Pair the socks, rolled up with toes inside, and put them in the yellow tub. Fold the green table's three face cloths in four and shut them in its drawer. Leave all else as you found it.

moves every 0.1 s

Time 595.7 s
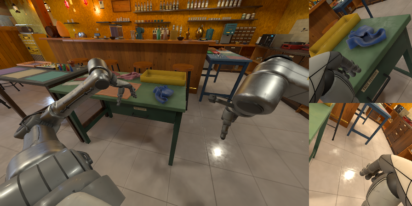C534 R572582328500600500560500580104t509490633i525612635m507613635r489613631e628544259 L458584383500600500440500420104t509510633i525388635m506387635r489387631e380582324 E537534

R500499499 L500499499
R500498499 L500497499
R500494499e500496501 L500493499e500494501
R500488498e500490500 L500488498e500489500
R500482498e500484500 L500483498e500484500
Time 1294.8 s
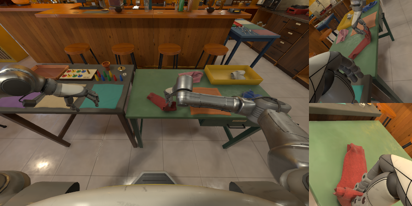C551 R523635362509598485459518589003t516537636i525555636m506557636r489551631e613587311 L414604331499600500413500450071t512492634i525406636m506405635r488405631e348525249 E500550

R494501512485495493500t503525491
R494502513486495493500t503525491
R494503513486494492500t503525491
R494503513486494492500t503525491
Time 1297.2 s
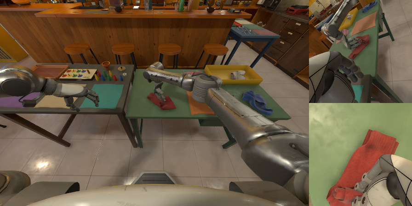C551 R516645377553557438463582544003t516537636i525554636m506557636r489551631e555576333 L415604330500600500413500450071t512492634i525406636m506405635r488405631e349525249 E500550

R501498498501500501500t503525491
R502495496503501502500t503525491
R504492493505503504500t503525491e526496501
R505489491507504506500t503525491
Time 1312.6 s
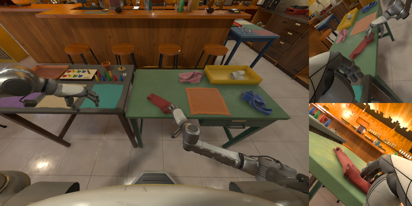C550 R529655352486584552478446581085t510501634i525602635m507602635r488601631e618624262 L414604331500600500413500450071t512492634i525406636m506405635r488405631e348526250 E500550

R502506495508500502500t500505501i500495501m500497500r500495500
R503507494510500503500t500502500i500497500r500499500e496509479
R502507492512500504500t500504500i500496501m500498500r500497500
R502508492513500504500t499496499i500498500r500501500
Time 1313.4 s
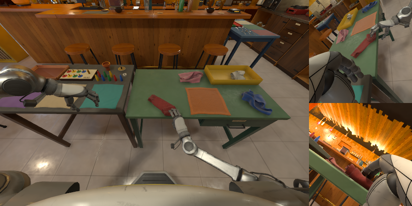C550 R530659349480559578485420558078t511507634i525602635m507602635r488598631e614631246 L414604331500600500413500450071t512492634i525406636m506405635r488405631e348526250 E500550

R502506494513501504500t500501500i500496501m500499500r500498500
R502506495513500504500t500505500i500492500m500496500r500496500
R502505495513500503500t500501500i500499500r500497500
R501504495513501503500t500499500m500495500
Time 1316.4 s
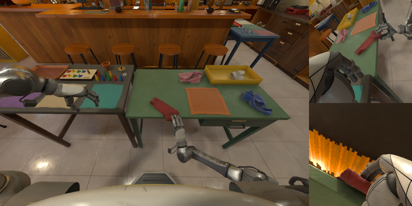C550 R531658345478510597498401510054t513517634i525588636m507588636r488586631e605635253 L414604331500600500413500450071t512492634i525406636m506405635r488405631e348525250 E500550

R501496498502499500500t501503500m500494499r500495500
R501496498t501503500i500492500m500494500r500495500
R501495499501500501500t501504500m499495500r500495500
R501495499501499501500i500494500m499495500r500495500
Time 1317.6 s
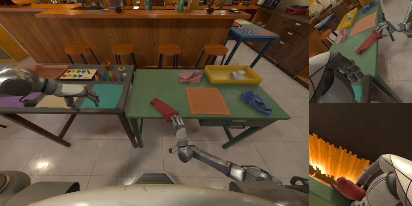C550 R531654343476508597498400508019t516532634i525567636m506569636r488568631e608634253 L414604331500600500413500450071t512492634i525406636m506405635r488405631e348525250 E500550

R501497499499500500500t501504500i499494499m500494499r500495500
R501497499499500500500t501504500i499492499m500494500r500494500
R501497499499500500500t501505500i499492499m500494500r500494500
R501498499499500500500m500494499r500494500
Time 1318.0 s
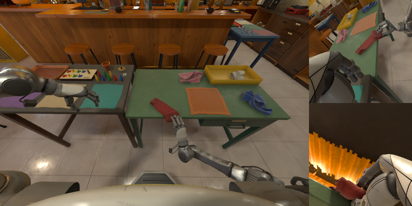C550 R531653343476510597498400509012t516535635i525563636m507564636r488562632e609633253 L414604331500600500413500450071t512492634i525406636m506405635r488405631e348525250 E500550

Rt501506500i500491499m500493499r500494499
Rt500502499i500496499m500493499r500493499
Rm500492499r500493499
Rt501508498i498492498m500496498r500492499
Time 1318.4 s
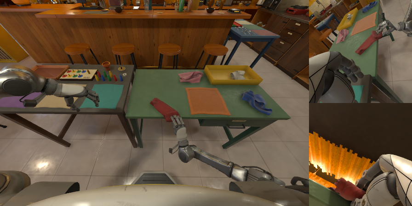C550 R531653343476510597498401510011t516533635i526561637m507561637r488558633e609633253 L414604331500600500413500450071t512492634i525406636m506405635r488405631e348526250 E500550

Rt502516497i498489497m499495497r501496498
Rt503522494i497486495m499494496r501494497
Rt503523493i497485494m499492496
Rt502522492r500495498
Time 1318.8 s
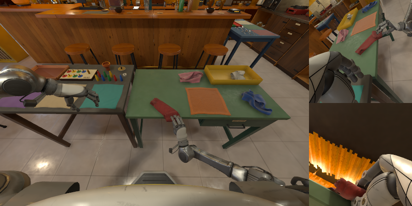C550 R531652343476510597498400510007t516538635i527560637m506562637r489557633e609633253 L414604331500600500413500450071t512492634i525406636m506405635r488405631e348526250 E500550

Rt502521493
R500501499499500500500t502521493
R500500499497500499500t502520493
R501498499495499499500t502520493
R501496499492499498500t502520493
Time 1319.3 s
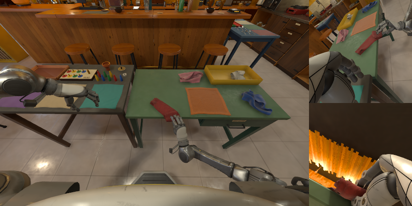C550 R531652343476513596497401513007t516538635i527560637m506562637r489557633e610632252 L414604331500600500413500450071t512492634i525406636m506405635r488405631e348526250 E500550

R501494500489499497500t502520493
R501492501486498496500t502520493
R500490501483497496500t502520493
R500489501483497495500t502520493
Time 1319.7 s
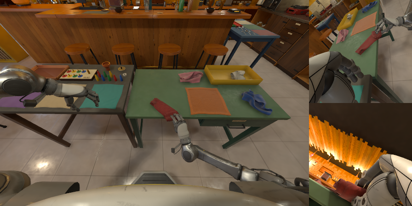C550 R531650344475533591491406532006t516538635i527560637m506561637r489555632e616629249 L414604331500600500413500450071t512492634i525406636m506405635r488405631e348525250 E500550

R500489501483498495500t502521493
R499489501483498495500t502521493
R500488502483497495500t502521493r500497499
R499487503484497495500t502521493
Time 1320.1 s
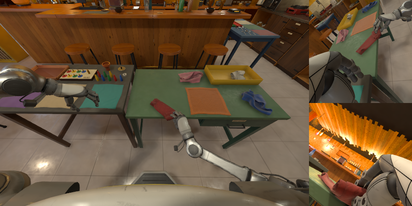C550 R531647345475556579483417554006t516538635i527559637m506561636r489554631e620627244 L414604331500600500413500450071t512492634i525406636m506405635r488405631e348525250 E500550

R499486505485497495500t502521493
R498487506485497494500t502521493
R498488506484497494500t502521493r500498499
R498489506483497494500t502521493
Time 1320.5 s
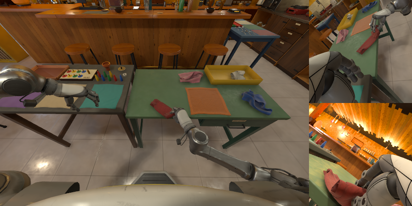C550 R530642347477574563474433569006t516538635i527559637m506561636r489553631e623623252 L414604331500600500413500450071t512492634i525406636m506405635r488405631e348526250 E500550

R498490507483497494500t502521493
R498491507483496493500t502521493e512468551
R497491507484496493500t502521493e509466551
R497491508484496492500t502521493
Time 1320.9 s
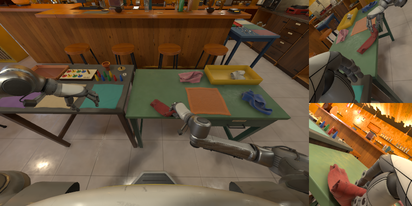C550 R529639349481589543464454581006t516537635i527559637m506560636r488553631e628611271 L414604331499600500413500450071t512492634i525406636m506405635r488405631e348525249 E500550

R497492509484496492500t502521493
R496492509484496492500t502521493
R496492510484496492500t502521493
R495493510484496492500t502521493
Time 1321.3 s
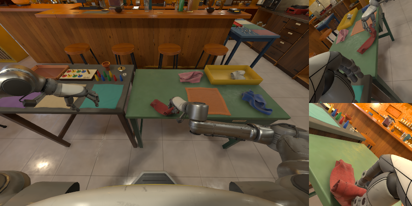C551 R527637352491597521456477587006t516537635i527559637m506560636r488553631e627597289 L414604331499600500413500450071t512492634i525406636m506405635r488405631e348525249 E500550

R494494511484496492500t502521493
R494496511484495492500t502521493
R494497511484495492500t502521493
R494497511485496491500t502521493
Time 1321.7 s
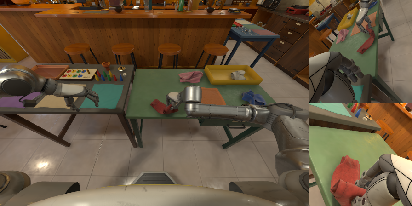C551 R525636356502600498449503586006t516537635i527559637m506560636r488553631e622585304 L414604331499600500413500450071t512492634i525406636m506405635r488405631e348525249 E500550

R494498510485496491500t502521493
R494500510486495490500t502521493e474475531
R494501511486495490500t502521493
R493501511486495490500t502522493
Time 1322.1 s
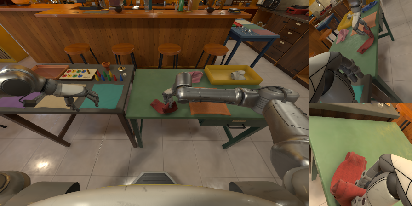C551 R523636360516596478445527579006t516537635i527559636m506560636r488553631e612575316 L414604331499600500413500450071t512492634i525406636m506405635r488405631e348525249 E500550

R493502511486496490500t502522493
R492502511486496490500t502522492
R492503511486495490500t503522492i496486495m500493497
R492505511487495490500t503522492
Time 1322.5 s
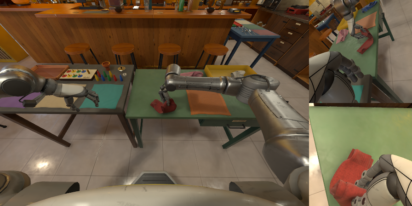C551 R520637364532586460446551567006t516537635i526558637m506560636r488553631e597570326 L414604331499600500413500450071t512492634i525406636m506405635r488405631e348525249 E500550

R493506511488495489500t503522492
R493509510488494489500t503522492
R492511510488494489500t503522492
R492512509490495490500t503522492
